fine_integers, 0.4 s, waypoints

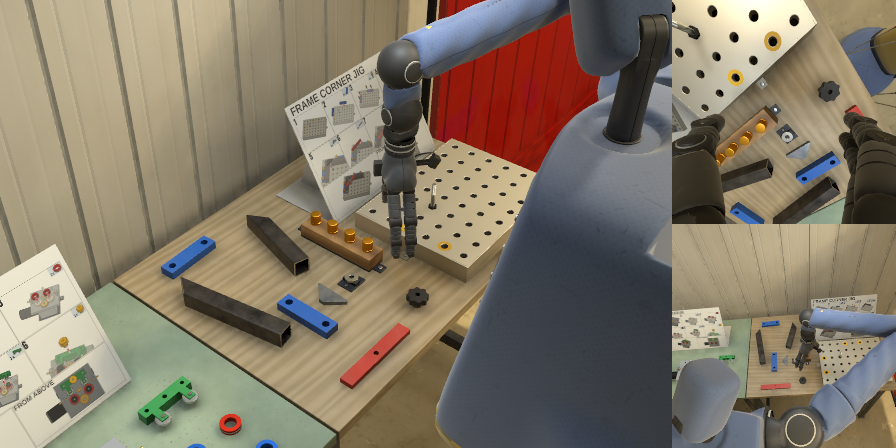R 571 -301 154, 1 0 -100, -74 67 -1, 152, tips 0 -91 177, 15 89 178, -15 89 178. Base. Camera -215 821 1238, 50 -60 -63, -76 -64 0
57069,-30106,15370,-12656,28666,-112,15230,0,-9078,17673,1517,8910,17828,-1517,8910,17828,0,0,0

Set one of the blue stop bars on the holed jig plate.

60484,-15209,13758,-19310,24724,18,15230,0,-9079,17670,1517,8917,17822,-1517,8917,17822,7,2,6
